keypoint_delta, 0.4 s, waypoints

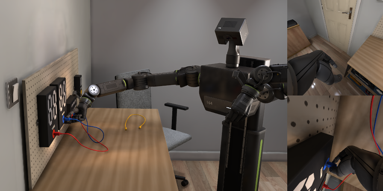R -352 505 1516, -46 1 -89, 0 100 1, 0, tips 13 30 104, 15 49 105, 6 38 53, -8 36 47, -18 35 43. L 319 373 1161, -37 84 40, 38 -26 89, 13, tips 12 -21 104, 13 -57 105, 6 -36 62, -8 -34 55, -18 -32 50. Base. Camera 654, 1 24 97, 100 -3 0

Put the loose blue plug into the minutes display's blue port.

R499500500501495500500504500t499497500i498504501m500500500r500500501l500500500 L499500500502499504499501496t500500501i500500500r500499500l500500499 B500500500
